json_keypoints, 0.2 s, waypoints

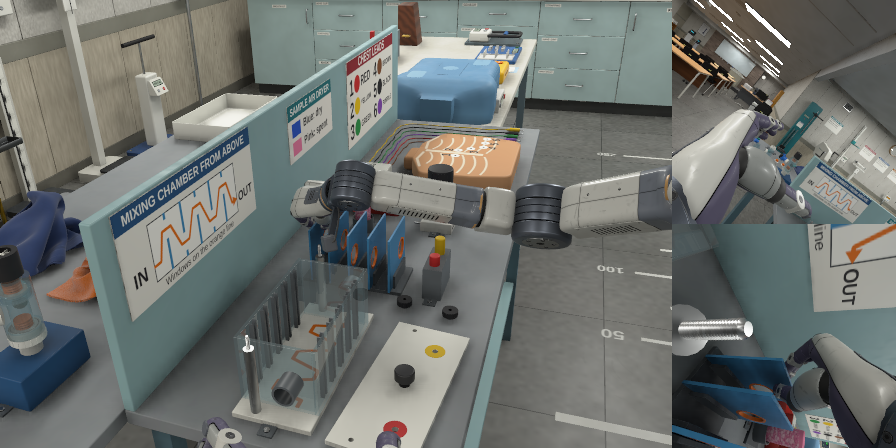R 674 -591 106, -11 -66 -75, 97 -25 7, 0, tips 14 39 124, 21 52 126, 9 53 124, -10 40 61, -21 39 55. L 563 233 368, 35 -94 -3, -90 -32 -31, 96, tips 15 12 123, 21 -106 124, 4 -106 125, -13 -107 122, -28 -104 102. Base. Camera 501 525 674, 11 -89 -45, -99 -10 -4
{"right": {"points": [687.2, -512.5, 196.0, 664.3, -589.0, 105.7, 683.7, -593.9, 107.2], "thumb": [14.5, 39.5, 124.0], "index": [21.2, 52.3, 125.6], "middle": [9.1, 52.9, 124.4], "ring": [-9.7, 39.9, 60.9], "little": [-20.6, 39.4, 54.8]}, "left": {"points": [521.3, 345.7, 371.7, 511.3, 214.6, 349.7, 615.1, 252.0, 385.4], "thumb": [15.0, 12.0, 123.1], "index": [21.1, -105.6, 124.2], "middle": [4.0, -106.2, 125.3], "ring": [-12.6, -106.9, 121.5], "little": [-28.1, -104.4, 102.2]}, "base": [0.0, 0.0, 0.000]}

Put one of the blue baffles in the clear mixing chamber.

{"right": {"points": [686.5, -511.7, 226.0, 664.3, -588.4, 135.9, 683.7, -593.1, 137.3], "thumb": [18.0, 65.8, 111.9], "index": [19.6, 37.3, 118.9], "middle": [5.7, 41.6, 117.9], "ring": [-9.8, 40.1, 59.2], "little": [-20.6, 39.4, 53.2]}, "base": [0.0, -0.1, 0.000]}
